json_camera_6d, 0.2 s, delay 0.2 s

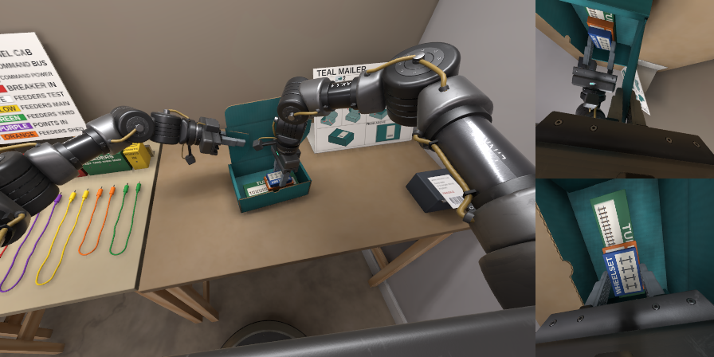R 40 -7 733, -12 66 74, -31 -73 61, 49. L -84 -115 671, 87 7 48, -27 -74 61, 9. Base. Camera 610, 0 -64 -77
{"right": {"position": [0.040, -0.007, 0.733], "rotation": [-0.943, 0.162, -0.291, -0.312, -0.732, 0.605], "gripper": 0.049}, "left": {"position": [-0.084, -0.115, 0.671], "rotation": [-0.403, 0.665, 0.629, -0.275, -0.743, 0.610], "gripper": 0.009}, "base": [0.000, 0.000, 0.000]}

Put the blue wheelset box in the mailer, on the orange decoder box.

{"right": {"position": [0.041, -0.007, 0.734], "rotation": [-0.943, 0.162, -0.291, -0.313, -0.732, 0.605], "gripper": 0.064}, "left": {"position": [-0.083, -0.114, 0.672], "rotation": [-0.408, 0.665, 0.626, -0.274, -0.743, 0.610], "gripper": 0.004}, "base": [0.000, 0.000, 0.000]}
